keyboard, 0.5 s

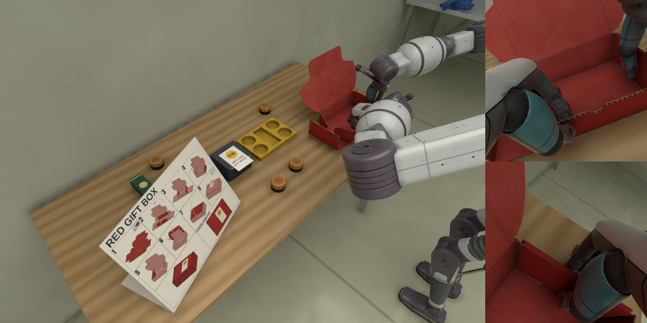R 548 890 1176, -20 97 -10, 68 22 70, 8, tips 20 44 151, 29 72 153, 6 71 152. L 470 858 1001, 18 96 19, 67 2 -74, 0, tips 23 -52 151, 30 -68 153, 6 -70 153. Base. Camera 1697, -3 72 69, 100 4 0

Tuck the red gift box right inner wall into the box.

R> d2 r11 w2 k14 j13 x7 thumb 0 1 -1
